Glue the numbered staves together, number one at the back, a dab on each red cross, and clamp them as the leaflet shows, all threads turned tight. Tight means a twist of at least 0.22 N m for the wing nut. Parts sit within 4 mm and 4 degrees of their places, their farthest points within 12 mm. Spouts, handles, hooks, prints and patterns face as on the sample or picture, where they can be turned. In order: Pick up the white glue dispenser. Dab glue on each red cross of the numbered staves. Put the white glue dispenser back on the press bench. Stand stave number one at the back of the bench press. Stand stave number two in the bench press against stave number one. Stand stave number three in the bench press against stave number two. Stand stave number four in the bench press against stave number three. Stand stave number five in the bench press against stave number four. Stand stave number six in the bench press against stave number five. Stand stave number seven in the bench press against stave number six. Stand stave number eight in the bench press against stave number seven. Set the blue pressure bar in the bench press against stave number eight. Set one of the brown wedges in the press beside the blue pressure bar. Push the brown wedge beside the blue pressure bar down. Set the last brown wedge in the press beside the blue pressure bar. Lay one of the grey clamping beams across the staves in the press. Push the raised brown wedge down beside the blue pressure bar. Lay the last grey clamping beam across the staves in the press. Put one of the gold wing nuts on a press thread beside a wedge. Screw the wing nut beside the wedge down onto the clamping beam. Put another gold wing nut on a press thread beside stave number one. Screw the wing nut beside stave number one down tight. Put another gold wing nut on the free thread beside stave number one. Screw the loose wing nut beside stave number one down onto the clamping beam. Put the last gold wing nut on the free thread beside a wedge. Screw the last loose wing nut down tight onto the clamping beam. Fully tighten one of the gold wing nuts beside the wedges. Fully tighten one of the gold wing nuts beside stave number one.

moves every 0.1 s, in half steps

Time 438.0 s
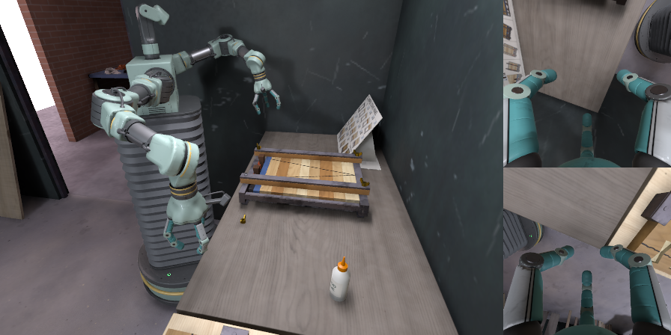C529 R459624382500600501469501405046t500469646i526516646m473515647e407551427 L518606607524597497416519450100t500558647i551471646m450471647e463533664

hold
hold
hold
hold
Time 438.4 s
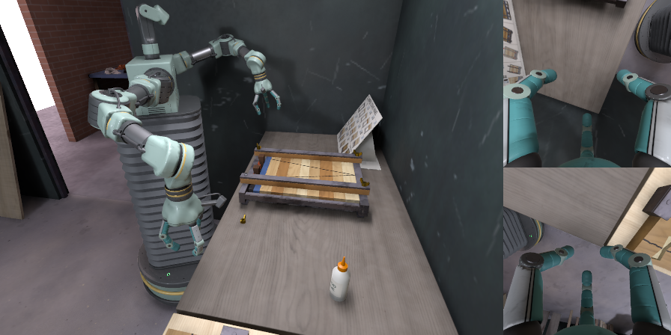C529 R458625382500600501468501405046t500469646i526516646m473515647e406551427 L518607606524597497415519451100t500558647i551471646m450471647e463533664

hold
R516496549500474500500t500504500i497498500m504498500
R536498593500450500500
R551502624500432500500t500504500i497498500m504498500
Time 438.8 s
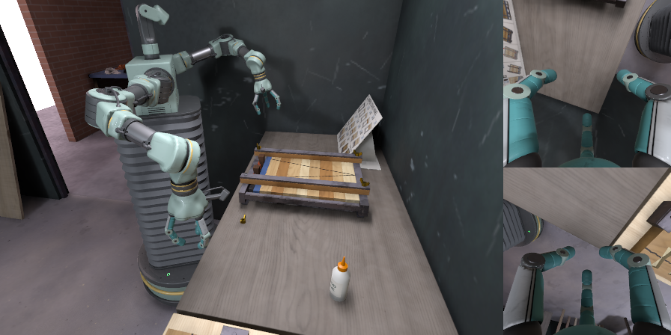C529 R461625389500600501483501402041t500472646i525515646m475514647e404549427 L518606606524597497415519451100t500558647i551471646m450471647e463533664

R552506625498432499500t500504500i497498500m504498500e500498500
R552512625500430500500t500504500i497498500m504498500e513506499
R551518624501432498500t500503499i496497499m505497498e524512498 L497498500
R549528623501432498500t500516493i480488490m521488489
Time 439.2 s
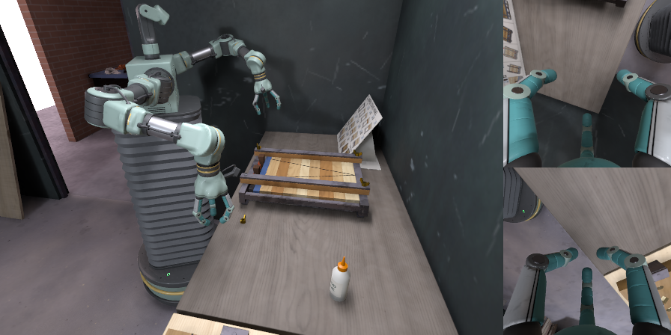C529 R471627413500600500528500404032t500476646i521512646m480512646e405549427 L518607607524597497415519450100t500558647i551471646m450471647e463533664

R549534620501432498500t500504499i495497498m506497498
R547546616500430500500t500513495i485491492m515491492
R545556612500430500500t500492504i510506505m489506506
R542568605500432500500
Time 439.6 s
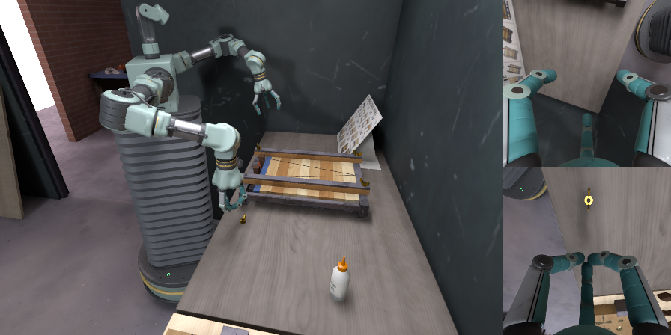C529 R481636435500600499567500426005t500487643i509505641m493504641e415552427 L518607606524597497415519451100t500558647i551471646m450471647e463533664

R536576596500434500500
R529574578502442501500
R520564557501454498500
R511538533501472498500m499501500
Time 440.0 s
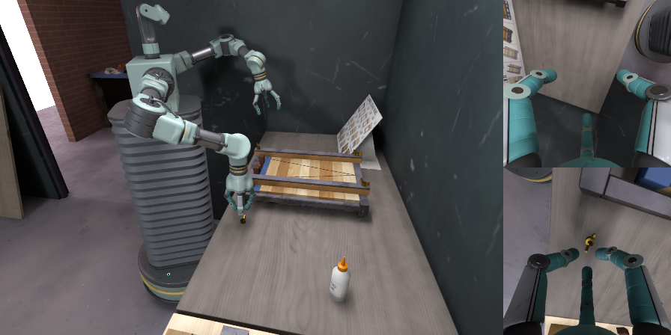C529 R487650450500600500590500457029t500477646i520512646m481511647e428558429 L518607606524597497415519451100t500558647i551471646m450471647e463533664

hold
hold
hold
hold
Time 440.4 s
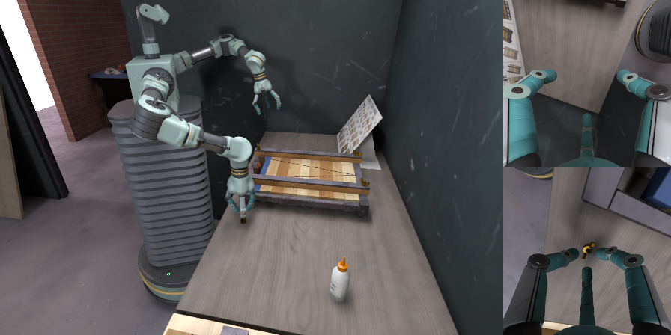C529 R487653452500600500592500462030t500477646i520512646m480512647e430559430 L518606606524597497415519451100t500558647i551471646m450471647e463533664

R500520497500498500500
R501542496
R500552497
R500544500
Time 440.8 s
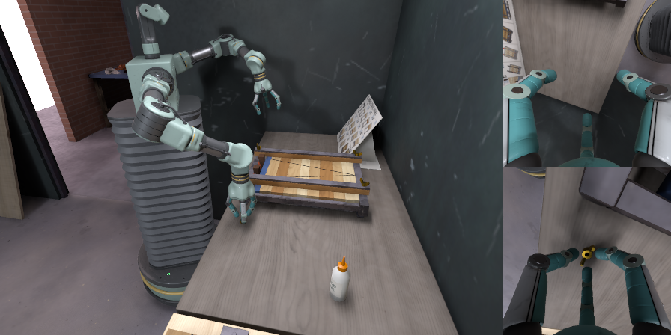C529 R488659451500600500593500463030t500477646i520512646m480512647e432561431 L518606606524597497415519451100t500558647i551471646m450471647e463533664

R497526500
R496510502
hold
R496500502
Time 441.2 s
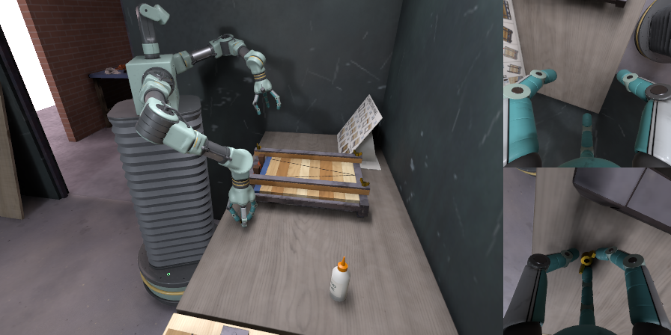C529 R488662451500600500593500463030t500478646i520512646m480512646e434562431 L518606606524597497415519451100t500558647i551471646m450471647e463533664

hold
Rt500504500i497498500m503497500
hold
Rt500504500i497498500
Rt500504500i496498500m504498500
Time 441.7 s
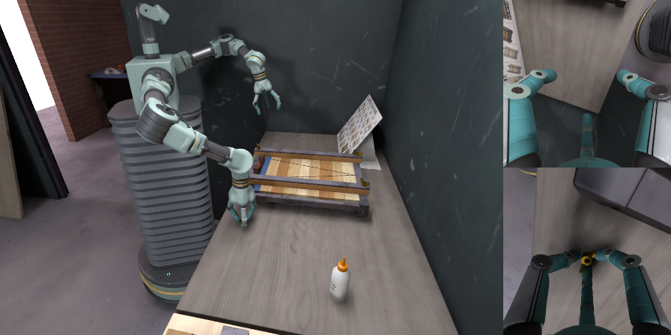C529 R488663451500600500593500463024t500481646i518510646m483510646e434562431 L518606606524597497415519451100t500558647i551471646m450471647e463533664

Rt500504500m504498500
Rt500504500i496498500
Rt500504500i496498500m504498500
Rt500499500i496497500m499500500
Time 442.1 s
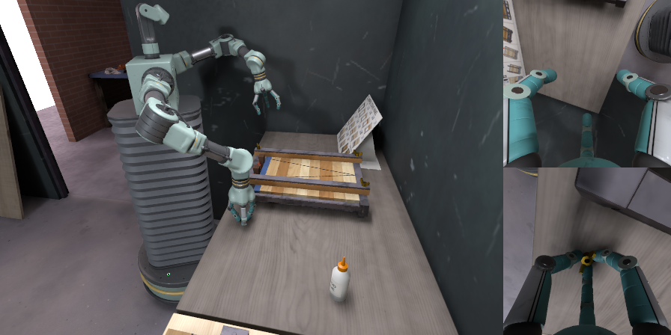C529 R488662451500600500593500463017t500484647i514509647m486508647e434562431 L518606606524597497415519451100t500558647i551471646m450471647e463533664

Ri496497500m499500500
Ri495497500
Rt500501500i499499500m501499500
Rt500507498i495497497m507496497
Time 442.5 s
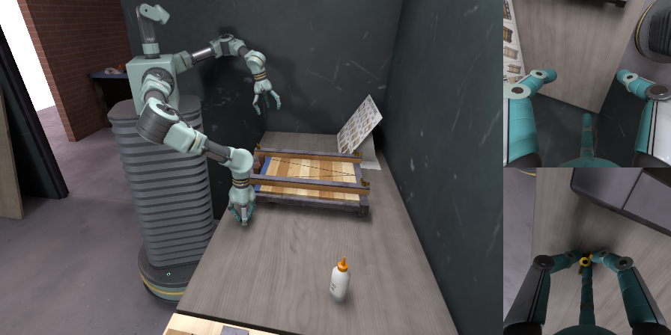C529 R488662451500600500593500463016t500483647i511507647m485508647e434562431 L518607606524597497415519451100t500558647i551471646m450471647e463533664

Rt500512495i490494493m513492493
Rt500514493i486492490m516490490
R497494500t500512494i487492492
R497482500
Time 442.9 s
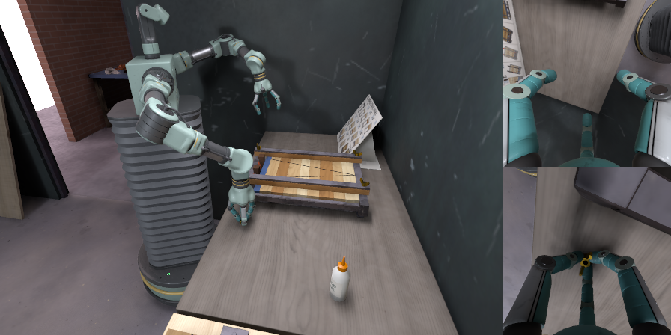C529 R488662451500600500593500463012t500485646i510505645m487508646e434562431 L518606606524597497415519451100t500558647i551471646m450471647e463533664

R497462500i488493493
R497440500m514490491
R498416516500496500500
R502396541500492500500
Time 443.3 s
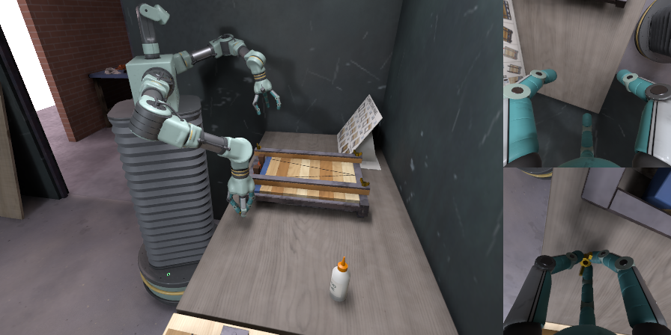C529 R488651453500600500593500464012t500485646i510505645m487508646e430559430 L518606606524597497415519451100t500558647i551471646m450471647e463533664

R505388571500488500500
R506396594500488500500
R508416612500488500500
R508438625499488502500i487494493m514489491
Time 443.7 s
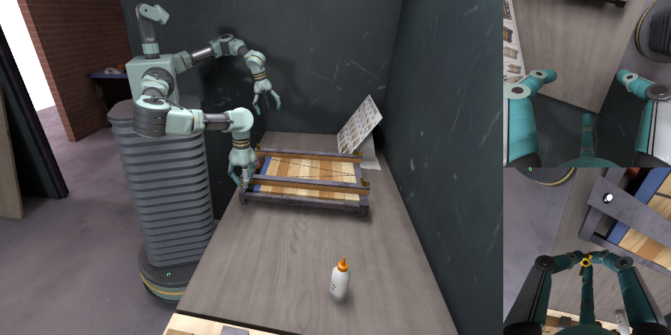C529 R489633470500600500596500472012t500485646i510505645m487508646e431558430 L518606606524597497415519451100t500558647i551471646m450471647e463533664

R508460625499488502500
R507478609500488500500
R503490577
R501496540
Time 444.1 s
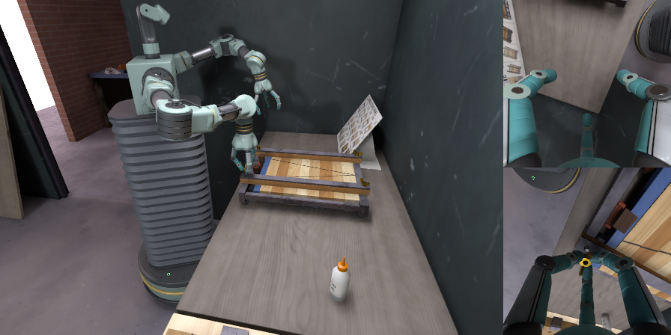C529 R491629489500600500597500478012t500485646i510506645m487508646e445562435 L518607606524597497415519451100t500558647i551471646m450471647e463533664

Re515500506
Ri488494493m514488491
hold
hold
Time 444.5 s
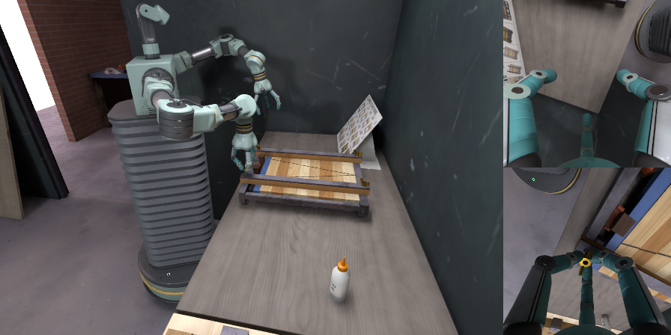C529 R491629489500600500597500478012t500485646i510506645m487507646e446562436 L518606606524597497415519451100t500558647i551471646m450471647e463533664

R499506504500508500500
R498514506498514499500
R499514504497514500500
R498508503
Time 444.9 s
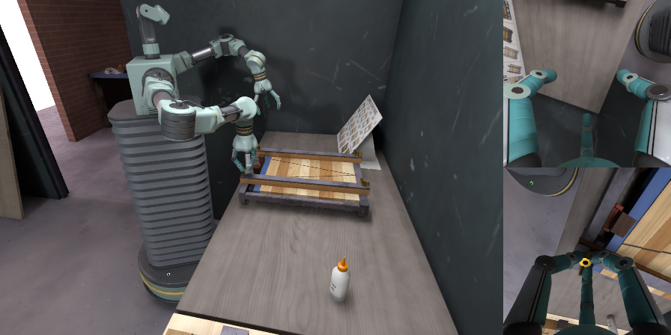C529 R491632490500600499596500471012t500485646i510506645m487507646e447563436 L518606606524597497415519451100t500558647i551471646m450471647e463533664

R497506500500502500500
R497508500
R497506500
R498504503500506500500
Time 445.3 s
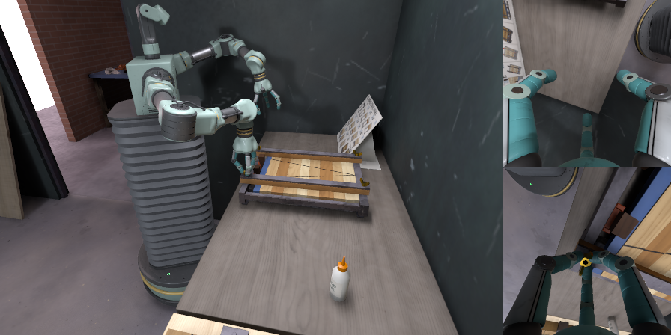C529 R491634490500600499596500470012t500485646i510506645m487507646e447563436 L518606606524597497415519451100t500558647i551471646m450471647e463533664

R499502502500536500500
R500500500500572500500
R498500499500594500500
R498500499500600500500
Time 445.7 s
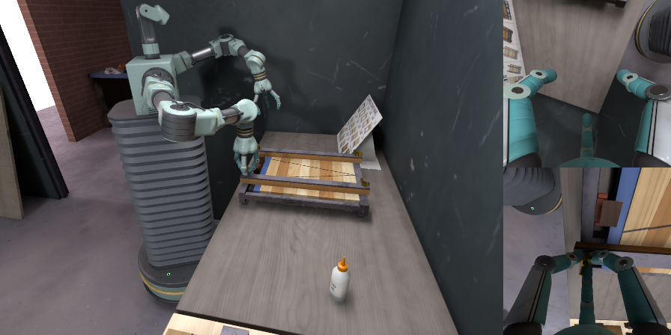C529 R491634489499600499573500432012t500485646i510506645m487508646e447564436 L518606606524597497415519451100t500558647i551471646m450471647e463533664

R498500499500600500500t499512494i489495494m513487491
R498500499500594500500
R498500499500564500500
hold
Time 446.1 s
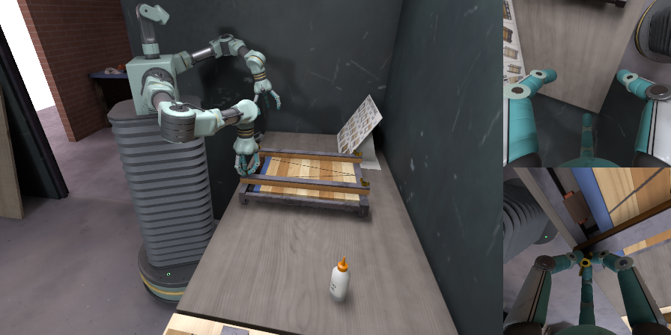C529 R491634489499600500531500405012t500485646i510506645m487507646e447565436 L518606606524597497415519451100t500558647i551471646m450471647e463533664

R499500502498508499500
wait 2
R499500502500500500500
Rt500506497i495498498m507493496
Rt500501500i499500500m501500500
Rt500499500i501501500m499501500
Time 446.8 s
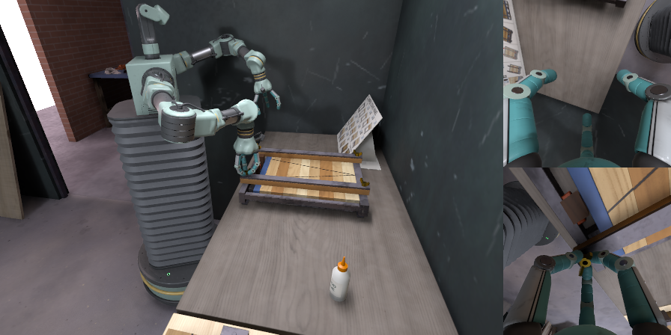C529 R491634489499600500529500404014t500484646i510506646m486508646e447565436 L518606606524597497415519451100t500558647i551471646m450471647e463533664

Rt500497500i502501500m498501500
Rt500496500i504502500m497501500
Rt500492500i510505500m493504500
R496496502t500488500i514508501m487507500
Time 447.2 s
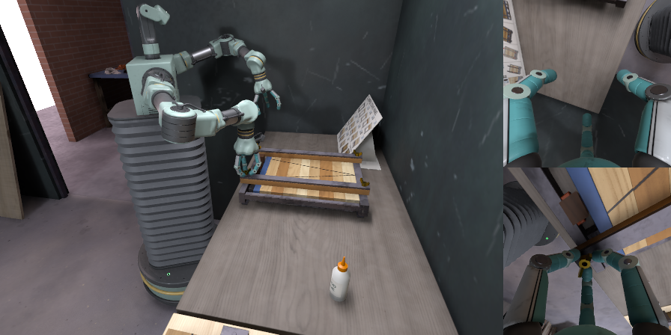C529 R492634489499600500529500404026t500478646i516509645m481511646e447565436 L518607606524597497415519451100t500558647i551471646m450471647e463533664

Ri512507501m490506500
hold
Ri504502500m498501500
R503492500i502501500
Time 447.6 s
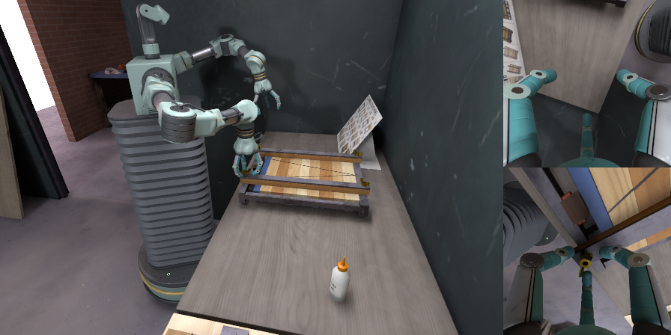C529 R491634489499600500529500404045t500470646i526515646m473515646e447565436 L518606606524597497415519451100t500558647i551471646m450471647e463533664

R512484494501500498500
R518480489
R519486484t500499500
R512494487
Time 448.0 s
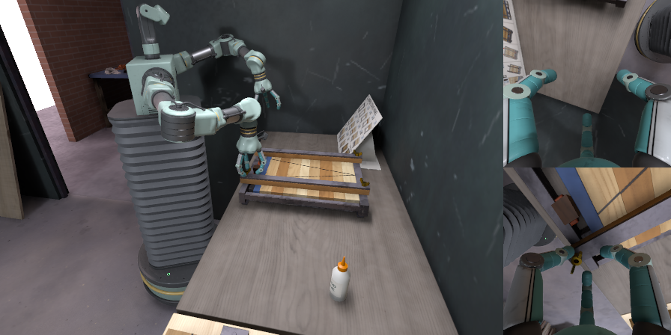C529 R495632487499600500529500404046t500469646i527515646m473515646e447564436 L518606606524597497415519451100t500558647i551471646m450471647e463533664

R506496492
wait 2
R496498502
R498498499
R506498485500504497500
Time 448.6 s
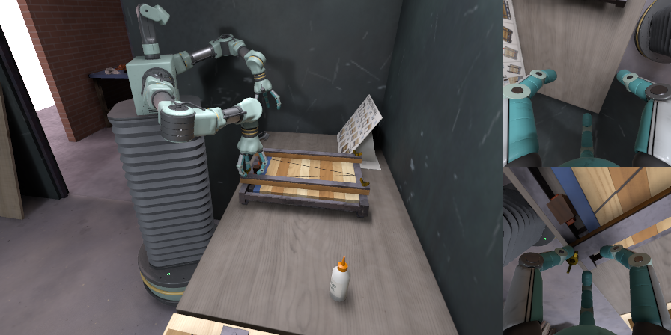C529 R496632486499600500529500404046t500469646i527515646m473515646e446564436 L518606606524597497415519451100t500558647i551471646m450471647e463533664

R514498471501508498500
R505498459500512500500t500501500
R489498457500512500500t500503500
R469498465498512499500t500504500
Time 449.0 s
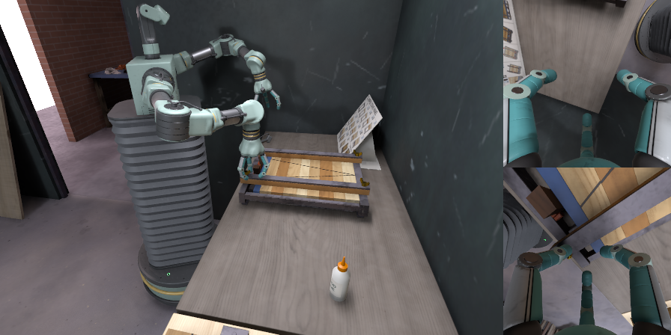C529 R497632479500600501523501403048t500466647i527515646m473515646e443563434 L518607606524597497415519451100t500558647i551471646m450471647e463533664

R455498477498512499500t500505499
R448498497500512500500t500505499
R449498515500510500500
R458498534499510502500
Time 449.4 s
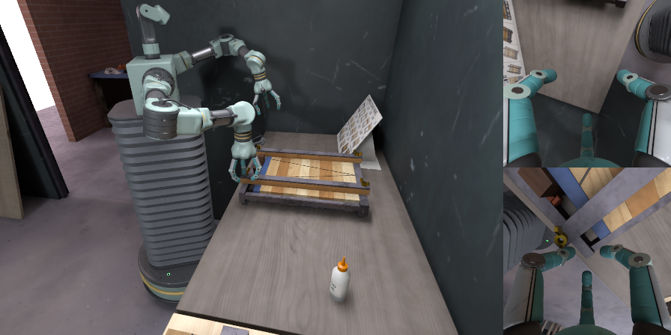C529 R489632477501600500515500401044t500472646i527515646m473515646e436560432 L518606606524597497415519451100t500558647i551471646m450471647e463533664

R474498546499510502500
R499498549500512500500t500497501
R518498543500512500500t500495501
R533498529500510500500
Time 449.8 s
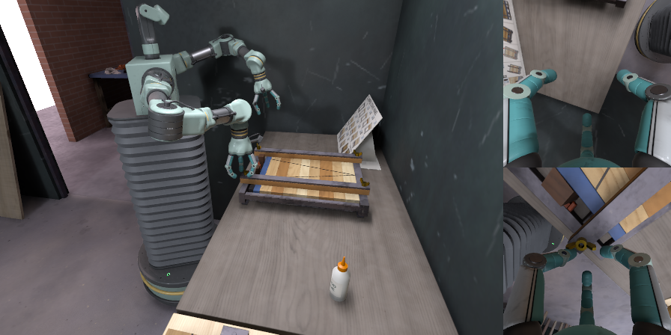C529 R487632485500600500508500400044t500473646i527515646m473515646e441562433 L518606606524597497415519451100t500558647i551471646m450471647e463533664

R539498511500510500500t500495501
R539496491500512500500t500495501
R532496474500512500500
R515498459501512498500
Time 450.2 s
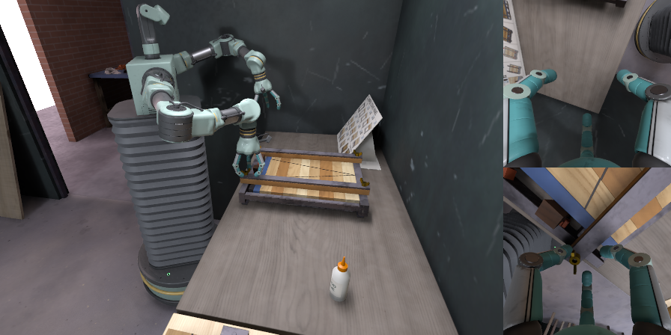C529 R495632485499600500501500400048t500466647i527515646m473515646e445564435 L518607606524597497415519451100t500558647i551471646m450471647e463533664

R497498453500512497500t500501500
R476498458498512499500t500503499
R462498470500512500500t500505499
R451498489500512500500t500506499
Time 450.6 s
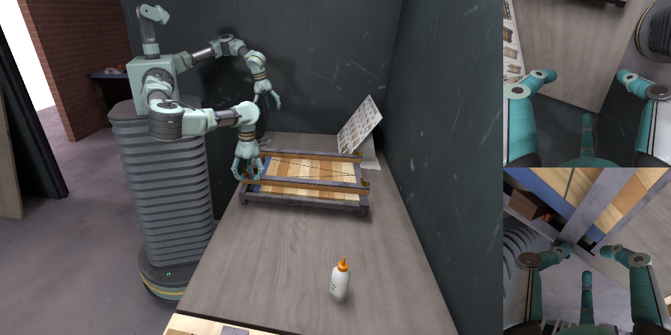C529 R493632477500600500493500400049t500464647i527515646m473515646e439561433 L518606606524597497415519451100t500558647i551471646m450471647e463533664

R446498506500512500500t500506499
R452498525499510502500t500505499
R463498540499510502500
R482498549499510502500
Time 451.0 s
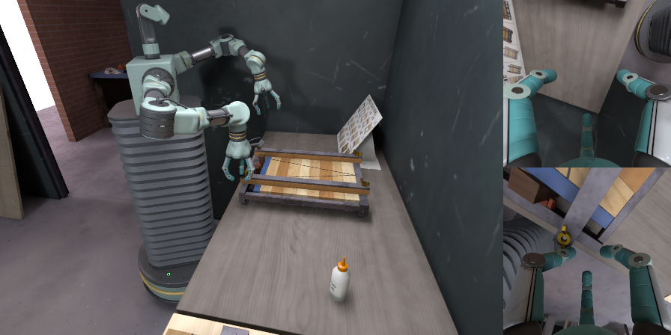C529 R485632479500600500486500401043t500473646i527515646m473515646e435560431 L518606606524597497415519451100t500558647i551471646m450471647e463533664

R502498548500510500500t500498501
R523500539500510500500t500496501
R536500526500510500500t500495501e547512517
R541498505500512500500t500494501e534508515
